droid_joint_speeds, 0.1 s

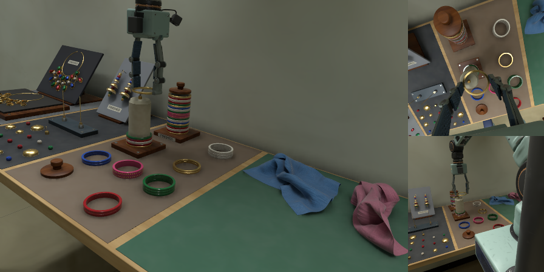R joints 6 41 21 80 -16 63 20, 600 74 190, 0 -1 -100, -4 -100 1, 70. Torso joints 375. Base. Camera 14 -524 355, 78 53 -34, 59 -80 9

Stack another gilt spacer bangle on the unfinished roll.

[-0.09, 0.03, -0.01, 0.01, -0.01, -0.04, 0.09, 0.52, 0.000, 0.000, 0.000, 0.00]
